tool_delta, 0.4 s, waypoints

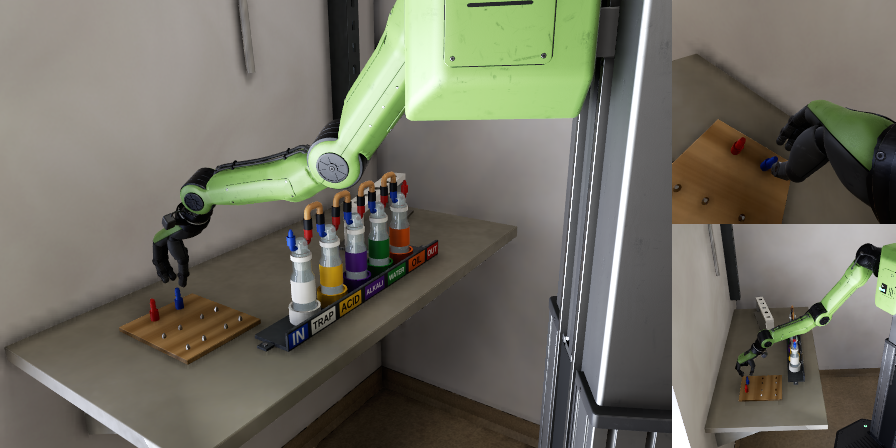R -346 486 1101, -1 100 0, -77 -1 63, 27, tips 14 26 125, 24 68 126, 6 68 125, -10 40 66. Base. Camera 1344, -1 33 94, 100 4 0

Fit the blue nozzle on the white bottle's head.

R500500546501500496498t501501500i500499500m500499500r500500499 B500500500
